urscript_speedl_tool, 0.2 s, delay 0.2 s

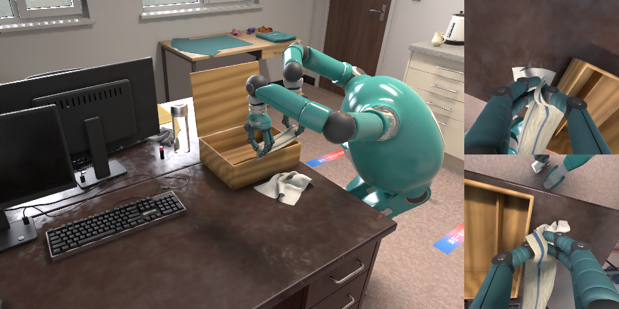R 247 622 1229, 10 99 -9, 74 -14 -65, 0, tips 0 -7 145, 12 8 147, -12 11 146. L 103 621 1076, 9 99 -9, -80 12 59, 0, tips 0 2 145, 12 -9 147, -12 -10 145. Base. Camera 810, 0 51 86, 100 -1 0

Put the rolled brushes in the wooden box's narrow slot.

speedl(in_tool([0.020, -0.069, 0.004, -0.14, -0.05, 0.23]), a=5) # right
rq_move(255) # right
set_thumb([0.000, 0.000, 0.000]) # right
set_index([0.000, 0.000, 0.000]) # right
set_middle([0.000, 0.000, 0.000]) # right
speedl(in_tool([-0.036, 0.115, -0.003, 0.14, 0.04, 0.23]), a=5) # left
rq_move(255) # left
set_thumb([0.000, 0.000, 0.000]) # left
set_index([0.000, 0.000, 0.000]) # left
set_middle([0.000, 0.000, 0.000]) # left
set_base([0.000, 0.000, 0.00])
